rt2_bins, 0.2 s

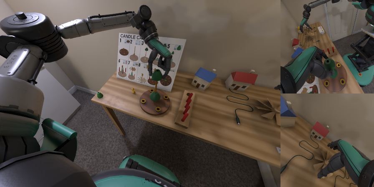R 583 -419 132, 0 -1 -100, 100 0 0, 96, tips 15 -12 123, 21 106 124, 4 107 125, -13 107 122, -28 104 102. L 464 101 209, -41 1 -91, 0 100 1, 27, tips 15 -17 124, 15 -74 125, 6 -45 63, -10 -42 56, -22 -42 51. Base. Head 23 42. Camera 139 32 472, 58 29 -76, 38 -92 -6

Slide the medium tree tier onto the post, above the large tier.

0 128 128 128 128 128 128 0 128 128 128 128 128 128 128 128 128 128 128 128 128 128 128 128 128 113 128 128 128 222 128 128 128 128 128 128 128 128 128 128 128 128 128 128 128 128 128 128 128 128
